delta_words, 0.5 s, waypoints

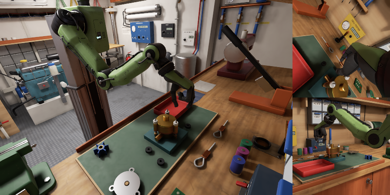R 122 304 479, -3 99 -17, 92 -4 -38, 17, tips 15 24 124, 15 70 125, 6 43 74, -10 40 66. Camera 1347, -3 48 88, 100 6 0

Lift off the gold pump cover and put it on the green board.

R left 67 up 7 near 36 tipaway 9 cw 26 tipright 4t500500500i500499500m500500500r500500500
